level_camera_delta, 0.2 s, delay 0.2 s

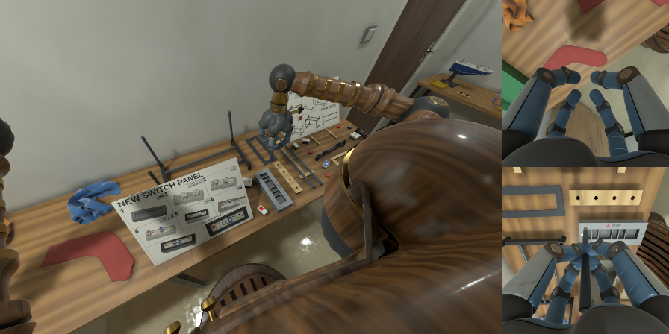R 98 516 530, 0 100 0, -30 0 -96, 6, tips 0 -12 179, 13 0 178, 0 13 180, -13 0 179. L -813 388 -21, 0 100 0, 85 0 53, 30, tips 0 25 179, 25 0 179, 0 -25 179, -25 0 179. Base. Head -32 51. Camera 1537, 0 78 62, 100 0 0

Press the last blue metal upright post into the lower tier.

R419500533501499501494t500524484i469501477m500464474r534500475 L500501499500500500499t500499499i500500500m500500500r500500500 B500500500
